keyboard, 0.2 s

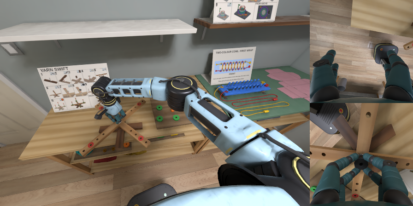R -207 483 335, 0 100 0, -88 0 48, 9, tips 19 -14 129, 19 11 129, -19 11 129, -19 -10 129. L -610 309 105, 0 100 0, 94 0 33, 112, tips 19 66 131, 19 -66 131, -19 -66 131, -19 66 131. Base. Head -19 46. Camera 592, 0 73 69, 100 0 0

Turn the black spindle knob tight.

R> f1 x9 thumb 0 9 -6 index 0 -11 -11 middle 0 -11 -11 ring 0 11 -12
